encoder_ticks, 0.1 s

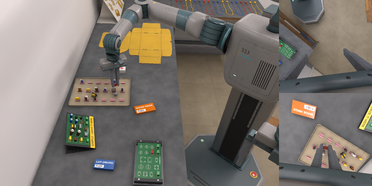R joints 109 94 -116 115 -95 84 -44, 402 -576 123, 0 -1 -100, 91 -41 0, 17. L joints 115 43 -96 105 111 -96 63, 559 225 362, 0 0 -100, 0 100 0, 128. Torso joints 698. Base. Camera 1044 204 992, -53 -50 -68, -69 73 1
3284,3115,733,3360,973,3005,1551,17,3359,2538,960,3246,3309,951,2759,128,698,0,0,2048

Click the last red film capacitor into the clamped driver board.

3252,3017,737,3422,985,2968,1568,0,3359,2538,960,3246,3309,951,2759,128,698,0,0,2048
